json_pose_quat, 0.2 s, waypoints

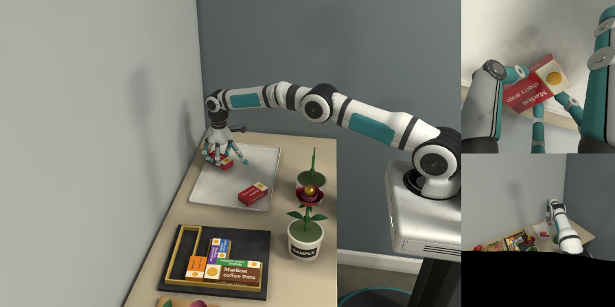R 755 -276 46, 0 0 -100, 50 87 0, 53, tips 0 -35 147, 106 -34 135, 20 28 146, -20 28 146, -107 -35 134. Base. Camera 386 1023 1001, 20 -80 -57, -97 -22 -3
{"arm": {"position": [0.755, -0.276, 0.046], "rotation": [0.001, 0.257, 0.966, 0.002], "gripper": 0.053, "thumb": [0.000, -0.035, 0.147], "index": [0.106, -0.034, 0.135], "middle": [0.020, 0.028, 0.146], "ring": [-0.020, 0.028, 0.146], "little": [-0.107, -0.035, 0.134]}, "base": [0.000, 0.000, 0.000]}

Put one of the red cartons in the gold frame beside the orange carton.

{"arm": {"position": [0.754, -0.275, 0.078], "rotation": [0.005, 0.257, 0.966, 0.002], "gripper": 0.038, "thumb": [0.000, -0.030, 0.145], "index": [0.105, -0.035, 0.136], "middle": [0.018, 0.025, 0.145], "ring": [-0.018, 0.025, 0.145], "little": [-0.102, -0.033, 0.138]}}
